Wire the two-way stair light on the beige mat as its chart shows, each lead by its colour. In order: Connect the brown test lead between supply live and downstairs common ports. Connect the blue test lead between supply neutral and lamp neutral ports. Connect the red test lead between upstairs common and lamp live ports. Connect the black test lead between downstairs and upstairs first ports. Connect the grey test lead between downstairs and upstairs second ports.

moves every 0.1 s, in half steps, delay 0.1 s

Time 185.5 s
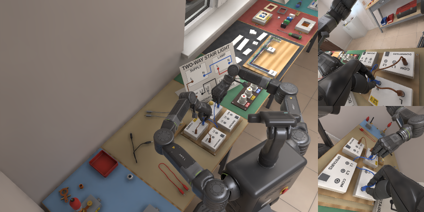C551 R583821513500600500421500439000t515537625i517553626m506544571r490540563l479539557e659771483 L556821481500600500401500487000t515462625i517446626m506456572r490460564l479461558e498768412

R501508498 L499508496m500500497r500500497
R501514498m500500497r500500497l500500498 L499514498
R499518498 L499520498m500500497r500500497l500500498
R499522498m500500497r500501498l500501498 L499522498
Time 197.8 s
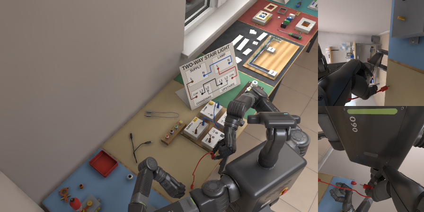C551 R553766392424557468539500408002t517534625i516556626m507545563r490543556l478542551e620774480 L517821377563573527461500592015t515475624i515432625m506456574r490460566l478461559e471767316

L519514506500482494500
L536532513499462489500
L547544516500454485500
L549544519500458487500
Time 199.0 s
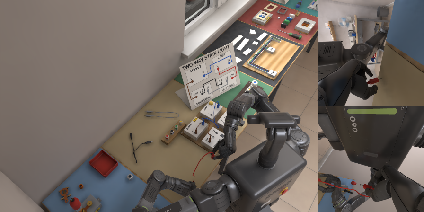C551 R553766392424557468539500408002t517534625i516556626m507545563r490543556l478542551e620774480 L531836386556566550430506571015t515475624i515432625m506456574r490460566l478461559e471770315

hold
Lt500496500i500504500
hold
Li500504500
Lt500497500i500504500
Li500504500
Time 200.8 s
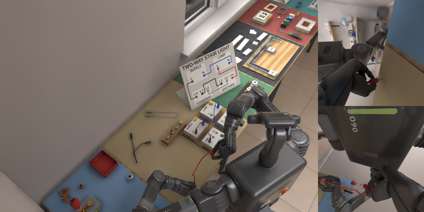C551 R553766392424557468539500408002t517534625i516556626m507545563r490543556l478542551e620774480 L531836386556566550430506571001t515466623i518444625m506456570r490460562l479461556e471770315

Lm500500497r500500497l500499498
Lm500500497l500500498
R505500506 L502494501
R513506525500504500500 L505470506t503484495m500500497r500499498l500499498
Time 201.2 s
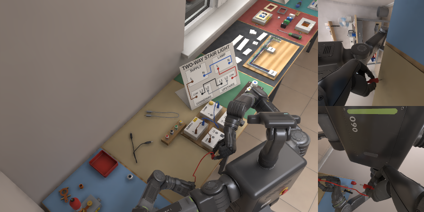C551 R553766392424557468539500408002t517534625i516556626m507545563r490543556l478542551e620774480 L531836386556566550430506571000t515466624i518444625m506456566r490460559l479460554e471770315

R527512550500510500500 L506440514
R544516584499520502500 L514404536500490500500
R556516608499528502500e647528512 L525378557502480501500t504484495m500499498r500499498l500499499
R560514620499536502500t500511497i502488495 L535370577504470501500
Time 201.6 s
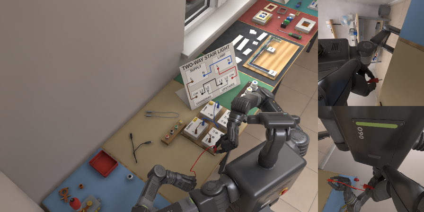C551 R559769403422557475530500405002t516534625i516556626m507545563r490543556l478542551e631778482 L533823390554566552427506569000t515465624i518444625m506456564r490459558l479459552e472768315

R561512618500540500500t500513496i502486494 L540374589504464501500
R559512618500544500500t501515496i503485494 L543386600506460500500t504484494r499498499e480498554
R556512615500544500500t501517495i503484494 L545398609506456500500e475496578
R556514615499546502500t501519494i503482493 L547414616508452500500e475492599
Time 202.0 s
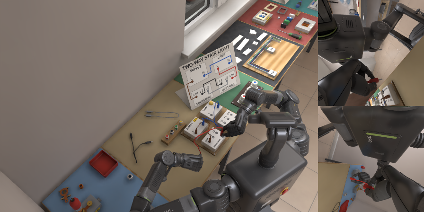C551 R570771427417556497503500400002t516534625i516555626m507545563r490543556l478542551e663782480 L540800408539565565413503550001t516465624i518444625m506455563r490458556l478459551e469767320

R555520610499548502500t502519493i503481492 L550428619508450500500e479482619
R551524603499546502500t501516494i503483493 L549446615508452500500
R545526593502542501500t502514495i503485494 L547460608508456500500
R543532588502540501500t502516495i503483493 L543474602508458500500e505456625
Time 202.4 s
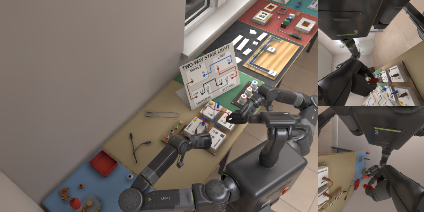C551 R580775449419555522473499404001t516534625i516555626m507545563r490543556l478542551e690779468 L548787430516563576402500520001t516465624i518444625m506455563r490457556l478459551e465764342

R540538585502538501500t502515495i503485494 L541486600506458500500
R538544582499538502500t501509498i501491497 L543496600506458500500
R540556589499540502500 L546512612508456500500
R544574599501542502500 L550526626510452501500
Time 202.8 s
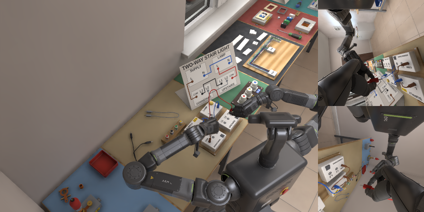C551 R589783466427554542450498414002t516533625i517555626m507545563r490543556l478542551e706770455 L555785450494560579400499493001t516465624i518444625m506455563r490457556l478459551e467757367

R545592601502542501500t501510497 L553546632510450501500
R544606597502540501500t501512496i502489496 L553560632508450500500
R539620587502534501500t501514496i502487495 L550578627508454502500
R532626574502530501500t501515495i502485494 L548590621508456502500
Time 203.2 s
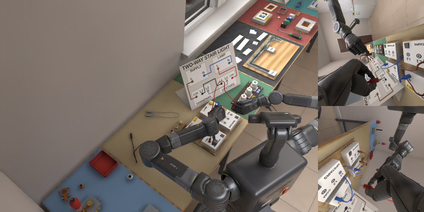C551 R598802487441553560428498430002t517534625i516556626m507545563r490543556l478542551e712759447 L564794475468557576408499462001t516465624i518444625m506455563r490457556l478459551e482768397

R522606546500520500500t502517494i503484493 L543604607508462502500
R510574522t501519494i503482493 L536612590506468502500e604578552
R503542505t502519493i504482492 L525598557504480501500e574564526
R498524499t501514496i502486495 L512574529t505484494e543544509
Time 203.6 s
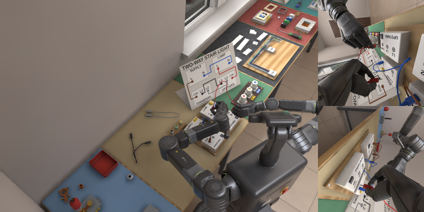C551 R602821496448553567421498439001t517534625i516555626m507545563r490543556l478542551e711766449 L571814495450554568420500441001t516465624i518444625m506455563r490457556l478459551e503784413

R499510498t501508498i500490497 L503548509502498501500e519528499
Rt503508498i494490496 L501530502
Ri499490496 L500514500
Lt499484495i501517493
